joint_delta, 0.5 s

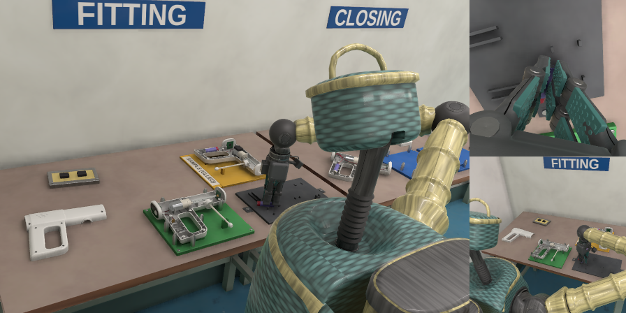R joints 136 59 46 127 -74 -75 -2, 576 -280 31, 1 0 -100, -86 50 -1, 8. Torso joints 500. Camera -377 594 791, 72 -54 -44, -54 -83 12

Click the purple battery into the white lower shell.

R496498498500501503501501
